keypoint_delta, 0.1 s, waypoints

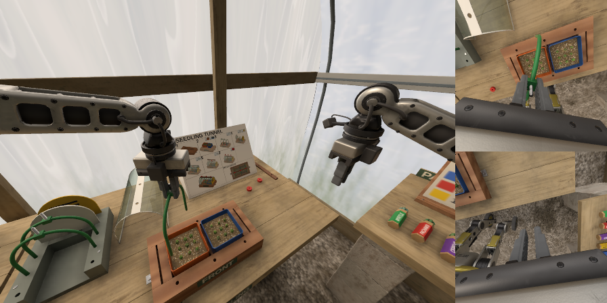R 305 267 325, 0 100 0, 87 0 50, 14. L -150 293 299, 0 100 0, 100 0 -3, 15. Base. Head -10 29. Camera 557, 0 49 87, 100 0 0

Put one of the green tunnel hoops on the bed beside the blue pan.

R499499499 L617510541485500510517500494 B500500500
